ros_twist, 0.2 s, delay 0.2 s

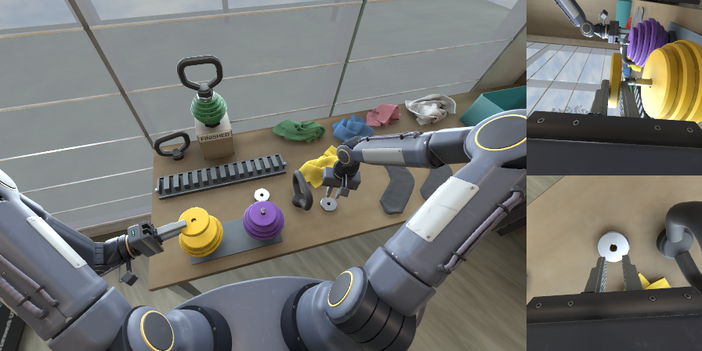R 423 -325 79, 0 0 -100, 32 95 0, 22. L 338 167 173, 26 -96 -1, -1 1 -100, 14. Base. Camera 46 -12 756, 59 -10 -80, -16 -99 0

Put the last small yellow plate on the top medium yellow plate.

right_twist: {linear: {x: -0.001, y: -0.005, z: -0.037}, angular: {x: 0.00, y: -0.02, z: 0.00}}
right_gripper: {position: 0.062}
left_twist: {linear: {x: -0.001, y: -0.003, z: -0.026}, angular: {x: 0.00, y: 0.00, z: 0.00}}
left_gripper: {position: 0.000}
cmd_vel: {linear: {x: 0.000, y: 0.000}, angular: {z: 0.00}}
